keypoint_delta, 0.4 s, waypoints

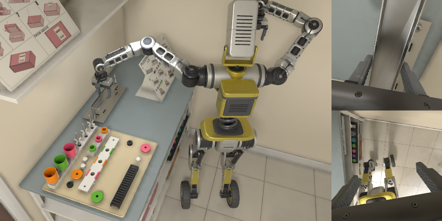R 527 835 1478, 0 100 0, 100 0 3, 110. L -341 1095 1252, 0 100 0, -95 0 30, 55. Base. Camera 1250, 1 70 72, 100 -2 0

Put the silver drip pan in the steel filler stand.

R500500500 L480516586508500497489500503 B500500500
